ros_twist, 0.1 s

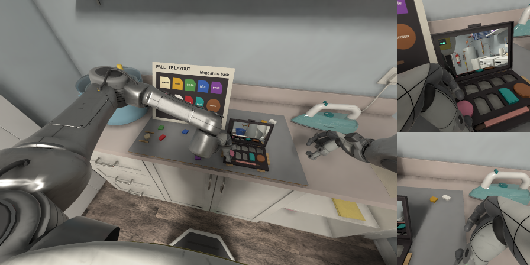R 518 -344 100, 15 43 -89, 94 -34 -1, 21, tips 15 25 122, 17 77 123, 7 48 80, -11 43 72. L 497 -63 22, -1 -48 -88, -100 1 0, 19, tips 16 -26 122, 17 -75 124, 7 -48 73, -11 -44 65. Base. Head 11 47. Camera 133 13 524, 67 13 -73, 19 -98 0

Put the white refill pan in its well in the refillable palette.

right_twist: {linear: {x: 0.000, y: 0.000, z: 0.000}, angular: {x: 0.00, y: 0.00, z: 0.00}}
right_gripper: {position: 0.021}
right_thumb: {thumb_x: 0.000, thumb_y: 0.000, thumb_z: 0.000}
right_index: {index_x: 0.000, index_y: 0.000, index_z: 0.000}
right_middle: {middle_x: 0.000, middle_y: 0.000, middle_z: 0.000}
right_ring: {ring_x: 0.000, ring_y: 0.000, ring_z: 0.000}
left_twist: {linear: {x: 0.000, y: 0.000, z: 0.000}, angular: {x: 0.00, y: 0.00, z: 0.00}}
left_gripper: {position: 0.027}
left_thumb: {thumb_x: -0.001, thumb_y: 0.010, thumb_z: -0.001}
left_index: {index_x: 0.000, index_y: 0.000, index_z: 0.000}
left_middle: {middle_x: 0.000, middle_y: 0.010, middle_z: 0.020}
left_ring: {ring_x: 0.000, ring_y: 0.000, ring_z: 0.020}
cmd_vel: {linear: {x: 0.000, y: 0.000}, angular: {z: 0.00}}
head: {pan: 0.00, tilt: 0.00}
